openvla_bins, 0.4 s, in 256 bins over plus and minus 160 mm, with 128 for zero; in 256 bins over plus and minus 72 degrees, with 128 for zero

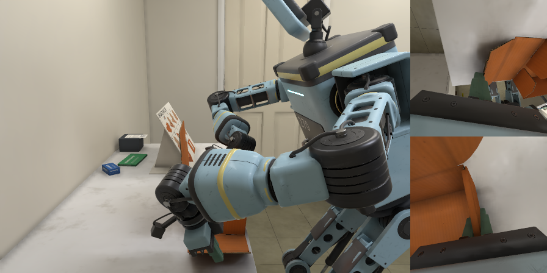R 23 201 1066, -48 85 19, 0 -22 98, 9. L 28 268 689, 39 81 44, 7 -50 86, 0. Base. Camera 1223, -1 -97 -23

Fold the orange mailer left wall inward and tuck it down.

128 128 128 128 128 128 0 131 118 148 149 101 150 7 128 128 128
